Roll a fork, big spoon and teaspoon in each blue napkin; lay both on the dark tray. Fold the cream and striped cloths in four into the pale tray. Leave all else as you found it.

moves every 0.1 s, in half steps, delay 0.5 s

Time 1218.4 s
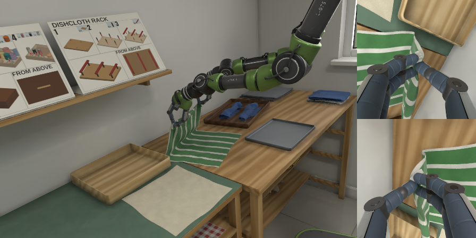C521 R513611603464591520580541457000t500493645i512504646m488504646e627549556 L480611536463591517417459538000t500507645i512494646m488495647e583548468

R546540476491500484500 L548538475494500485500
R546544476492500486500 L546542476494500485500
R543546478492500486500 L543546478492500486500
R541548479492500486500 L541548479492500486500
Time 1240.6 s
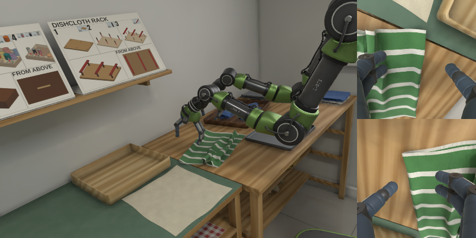C521 R523629596482598510586521454057t500462645i512536647m488536646e627602555 L492629533481598509412479542089t500554646i512447647m488447647e583601469

R488520507495502491500t500505500i500495500m500495500 L485520502495498491500t500488500i500511500m500512500
R483526507494502490500t500505499i500496499 L483526503494498490500t500488500i500512500m500512500
R483528507491502489500t500502500i500498500 L483528503496498489500t500489500i500512500m500511500
R485532506491502489500t500506499i500495499m500495499 L483530503495498487500t500498500i500502500m500502500
R488530507493502488500t500499501i500500501m500499500 L485530502495498487500t500490498i500507499m500508499
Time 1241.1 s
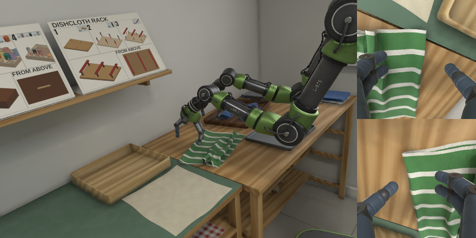C521 R522629596483598510587520454054t500464645i512535647m488535646e626602556 L492629533482598508411480542083t500551646i512450647m488451647e582601469

R490532506493502488500m500501500 L487530501493498488500t500498500i500502500m500501500
R490530506494502490500 L489530501493498488500t500490498i500509499m500508499
R493532504494502490500i500501500 L491532500494498490500t500501501i500502500m500501500
R495532503495502491500 L494532501497498490500
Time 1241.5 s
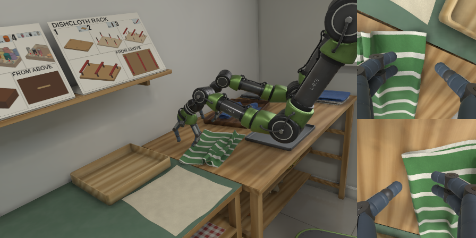C521 R520633597488599507587514453043t500470645i512530646m488530647e622599557 L489633534487599505410486541053t500535646i512464647m488465647e579599471

R497534502495502491500 L496536500497500490500
R498534501496500493500 L496534500498500492500
R497534502496500493500 L496534500496500493500
R497536502496500493500 L496534500496500493500
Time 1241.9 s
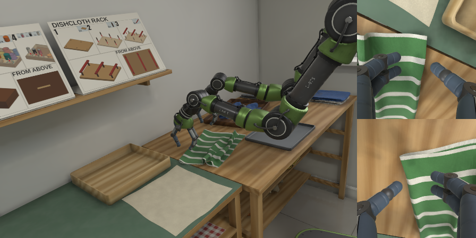C521 R518638598495600503587506451043t500469646i512530647m488529646e617597559 L487638534494600502409494540043t500529645i512469647m488470646e574596474

R492532502 L495532503
R489530504 L493528504
R485526506 L490524506499500498500
R483518510 L487518505
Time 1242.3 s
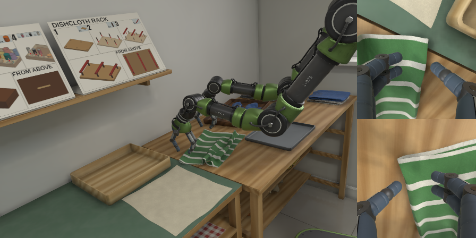C521 R517644599500600500587500450044t500469646i512530647m488530646e614594561 L485644534500600500408500540043t500530646i512471646m488471646e571594476

R483512510 L487512505
R486508508 L490508503
R490502503
R497500502 L498500501
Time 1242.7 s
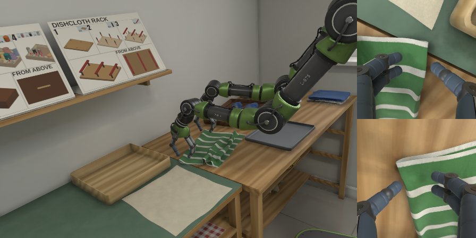C521 R516649599503600498587496450044t500469646i512530647m488530646e611592562 L484650535503600498408504540043t500531646i512470646m488471646e569592477

R500498500
hold
hold
Rt500505500i500495500m500496500 Lt500494499i500505500m500504500
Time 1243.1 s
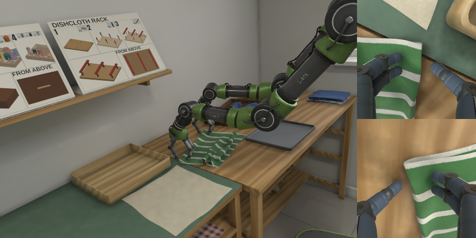C521 R513652601503600498587496450044t500469646i512530647m488530646e608590563 L482652536504600498408505540043t500531646i512470646m488471646e566590479

L503498498
Rt500506500i500495500m500496501 Lt500495500m500504500
Rt500506500i500495500m500496501 Lt500496500i500505500m500504500
Rt500506500i500495500m500495500 Lt500496500i500505500m500504500
Rt500506500i500495500m500494500 Lt500496500m500504500
